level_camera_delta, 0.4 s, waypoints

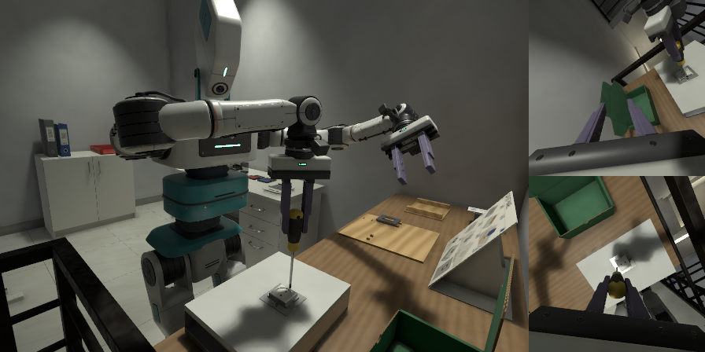R 80 248 564, 0 100 0, -99 0 -16, 33. L 346 113 582, -25 48 -84, -63 58 52, 50. Base. Camera 1296, 1 23 97, 100 -4 0

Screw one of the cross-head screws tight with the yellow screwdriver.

R500499499499397500490 L500500500500500500500 B500500500
